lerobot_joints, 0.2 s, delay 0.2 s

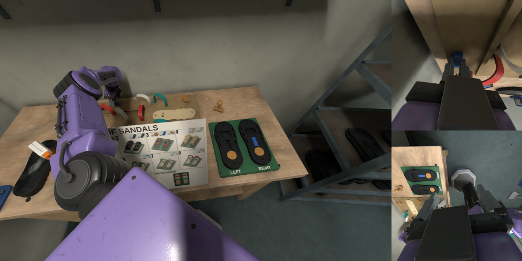R joints 156 50 57 97 80 136 -151, 420 -260 449, 0 0 -100, -62 -78 0, 94. L joints 106 66 14 41 -42 -66 -73, 358 806 29, -19 34 -92, -86 -50 0, 17. Torso joints 824. Base. Head 34 55. Camera 110 40 649, 47 32 -82, 56 -83 0
{"right_j1.pos": 155.9, "right_j2.pos": 49.7, "right_j3.pos": 57.2, "right_j4.pos": 96.8, "right_j5.pos": 80.3, "right_j6.pos": 136.1, "right_j7.pos": -151.5, "right_grip.pos": 100, "left_j1.pos": 105.6, "left_j2.pos": 66.0, "left_j3.pos": 14.2, "left_j4.pos": 41.4, "left_j5.pos": -41.7, "left_j6.pos": -66.5, "left_j7.pos": -73.0, "left_grip.pos": 18, "t1.pos": 824.1, "forward.pos": 0.0, "left.pos": 0.0, "turn_left.pos": 0.0, "pan.pos": 34.0, "tilt.pos": 55.3}

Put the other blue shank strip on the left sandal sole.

{"right_j1.pos": 156.0, "right_j2.pos": 49.8, "right_j3.pos": 57.1, "right_j4.pos": 96.9, "right_j5.pos": 80.2, "right_j6.pos": 136.1, "right_j7.pos": -151.5, "right_grip.pos": 100, "left_j1.pos": 125.5, "left_j2.pos": 68.5, "left_j3.pos": 5.9, "left_j4.pos": 49.6, "left_j5.pos": -48.6, "left_j6.pos": -73.9, "left_j7.pos": -66.3, "left_grip.pos": 12, "t1.pos": 824.3, "forward.pos": 0.0, "left.pos": 0.0, "turn_left.pos": 0.0, "pan.pos": 34.0, "tilt.pos": 55.2}
